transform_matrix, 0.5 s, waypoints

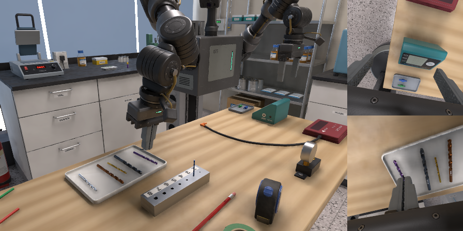R 404 -681 910, -22 -2 -98, -3 -100 3, 1. L 482 -65 1018, 0 0 -100, 0 -100 0, 110. Camera 850 -1012 1192, -68 65 -35, 69 73 1
right matrix: 0.975 -0.034 -0.218 0.404 -0.039 -0.999 -0.017 -0.681 -0.217 0.025 -0.976 0.910; gripper: 0.001
left matrix: 1.000 0.001 -0.001 0.482 0.001 -1.000 0.000 -0.065 -0.001 0.000 -1.000 1.018; gripper: 0.110

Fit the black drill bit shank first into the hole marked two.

right matrix: 0.929 -0.110 0.354 0.463 -0.094 -0.994 -0.063 -0.656 0.359 0.025 -0.933 0.937; gripper: 0.003
left matrix: 1.000 0.001 0.000 0.482 0.001 -1.000 0.000 -0.065 0.000 0.000 -1.000 1.017
